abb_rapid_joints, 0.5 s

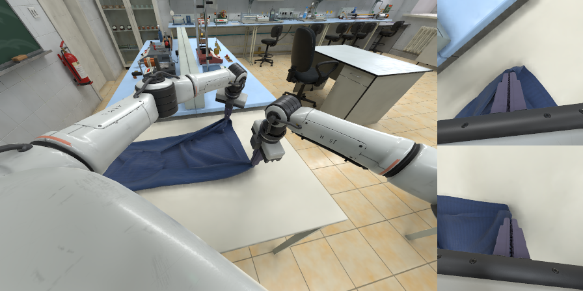R joints 85 -3 -92 69 -99 77 119, 506 108 894, 15 14 -98, -71 -68 -20, 3. L joints 84 23 -88 39 -112 76 36, 701 342 897, 26 25 -93, 31 -94 -17, 2. Torso joints 367. Base. Head 32 46. Camera 138 43 1337, 59 37 -72, 53 -85 0
T_ROB_R: MoveAbsJ [85.4,-2.7,-92.0,69.3,-99.5,76.6,119.2], vmax, fine, tool0;
T_ROB_R: g_MoveTo 3.0;
T_ROB_L: MoveAbsJ [84.3,22.9,-88.3,39.4,-111.9,75.6,36.2], vmax, fine, tool0;
T_ROB_L: g_MoveTo 2.1;
Set_torso [366.7];
Set_base [0.0,0.0,0.0];
Set_head [32.0,45.9];

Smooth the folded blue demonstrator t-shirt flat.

T_ROB_R: MoveAbsJ [85.0,-3.4,-91.8,66.7,-100.5,74.3,117.5], vmax, fine, tool0;
T_ROB_R: g_MoveTo 2.5;
T_ROB_L: MoveAbsJ [84.0,22.6,-87.0,41.3,-112.2,77.3,53.5], vmax, fine, tool0;
T_ROB_L: g_MoveTo 2.4;
